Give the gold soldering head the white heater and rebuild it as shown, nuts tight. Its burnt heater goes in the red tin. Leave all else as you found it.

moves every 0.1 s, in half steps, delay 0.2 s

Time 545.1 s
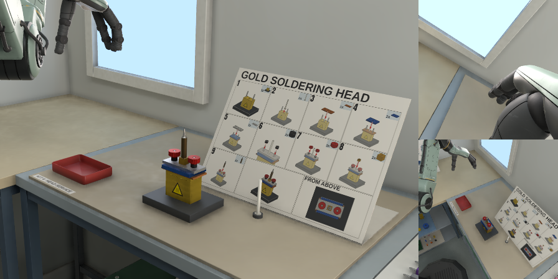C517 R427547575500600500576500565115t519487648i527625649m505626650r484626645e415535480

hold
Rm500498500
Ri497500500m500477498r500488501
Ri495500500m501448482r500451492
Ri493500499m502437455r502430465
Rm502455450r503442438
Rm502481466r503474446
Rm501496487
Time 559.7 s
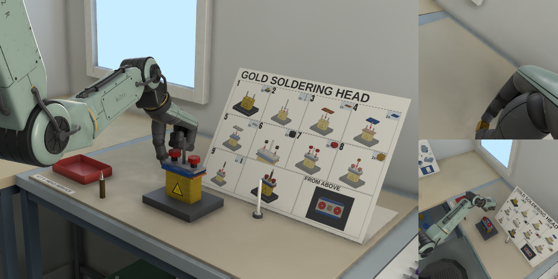C517 R481613548498600503565499576003t519540648i521570650m508554576r486551568e435558440

R500516500
hold
hold
R499502497
hold
hold
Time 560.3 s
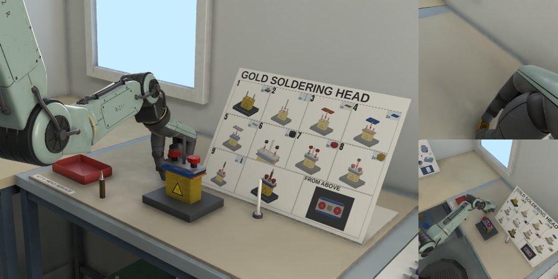C517 R481617548498600504565498576003t519540648i521570650m508554576r486551568e435558440

Rt501508498i501493498
R500502500t500503499i500498499
Rt500499500i500501500
hold
Rt500499500
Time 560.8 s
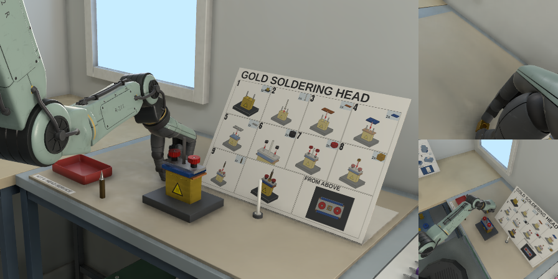C517 R481617548498600504565498576005t519539648i521571650m508554576r486551568e435558440

Rt500499500i500501500
R500498500t500497500i499503500
R500492500t501493500i499509499m500499503r500499503
R501476498t500494500m500498505r500498507
R502458496t500501500i500501500m500499509r500497508
R506436492t500504500m500501506r500499507
R510418482m499501505r500499505
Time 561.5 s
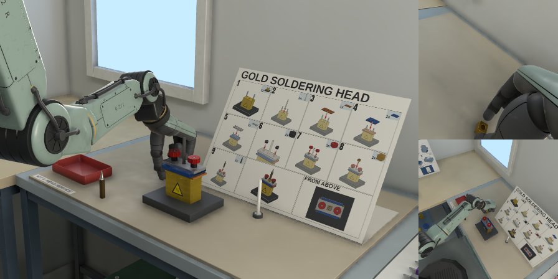C517 R481614548498600504565498576015t519532649i521579650m508552580r487550573e435558439

R515412469r500500503
R520414458498500499500m500500503
R524422447r500500501
R529428441496498500500m500500502
R532436433
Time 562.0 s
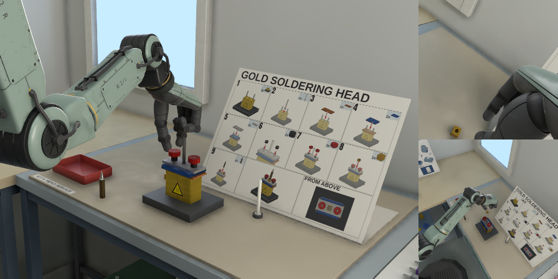C517 R485591540499600505565497576009t520536649i521576650m508553587r487548579e435559436

R535444428496500500500m500499501
R537454422
R539462419496500500500m500500501
R539474417496500498500
R537488422496500498500
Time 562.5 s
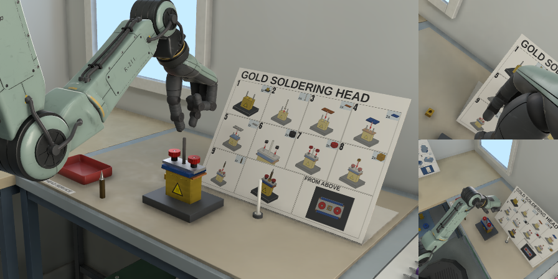C517 R493576520499600502564499577009t520536649i521576650m508552589r487548580e436561429

R528508438
R519520460
R510526480
R504526495
R500518500
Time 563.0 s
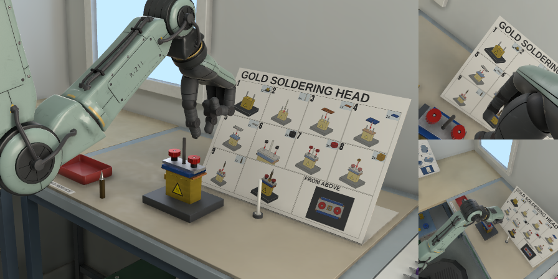C517 R501576504500600501564499577009t520536649i521576650m508553590r487548580e434562422

hold
hold
hold
R500512500
R500528500
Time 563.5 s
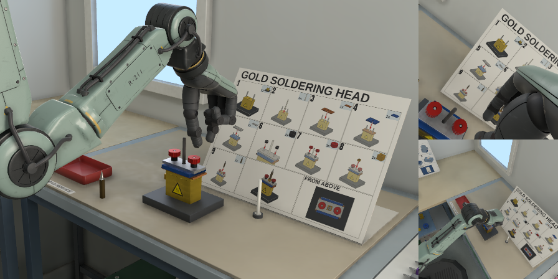C517 R501579503500600500564500577009t520536649i521576650m508553590r487548580e434562421

R500542500
R501548498
R501542498
R498530499
R489514500
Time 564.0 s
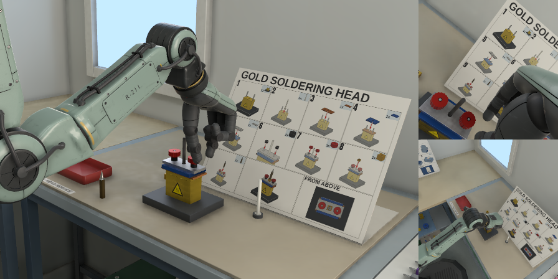C517 R501590503500600500564500577009t520536649i521576650m508553590r487548580e431563418

R478504500
R473500508
R471500518
R465500520
R464500518i501494499
